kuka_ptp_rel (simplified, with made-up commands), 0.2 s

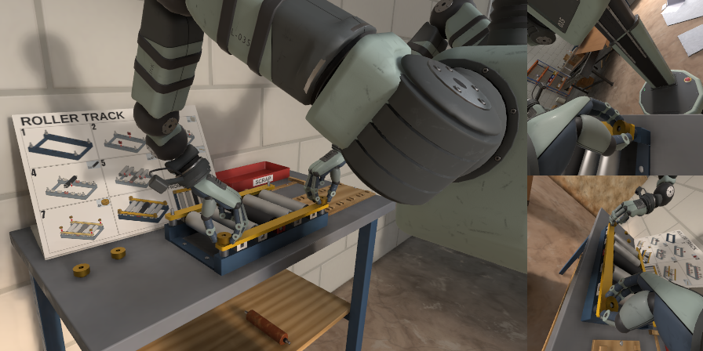R joints 138 35 10 127 -5 -2 -79, 414 -160 72, -1 1 -100, 50 87 0, 17, tips 11 24 104, 21 53 105, 4 56 105, -8 34 52. L joints 126 11 8 97 -22 -55 -120, 420 140 71, -1 0 -100, 70 72 0, 19, tips 15 -24 104, 20 -55 105, 6 -55 105, -8 -34 52. Torso joints 712. Base. Camera -49 521 375, 67 -69 -29, -71 -70 2

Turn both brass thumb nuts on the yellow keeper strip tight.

R: PTP_REL {A1 0.53, A2 -0.46, A3 0.25, A4 1.80, A5 1.21, A6 4.40, A7 4.48}
R: GRIP(2.9)
R: SET_thumb({thumb_x -0.8, thumb_y -2.8, thumb_z 2.4})
R: SET_index({index_x -0.4, index_y 1.1, index_z 0.8})
R: SET_ring({ring_x 0.0, ring_y 0.0, ring_z -1.0})
L: PTP_REL {A1 -0.41, A2 -1.75, A3 -0.46, A4 -1.34, A5 -0.73, A6 -2.31, A7 -2.63}
L: GRIP(3.7)
L: SET_thumb({thumb_x -0.4, thumb_y -1.6, thumb_z -1.4})
L: SET_ring({ring_x 0.0, ring_y 0.0, ring_z -1.1})
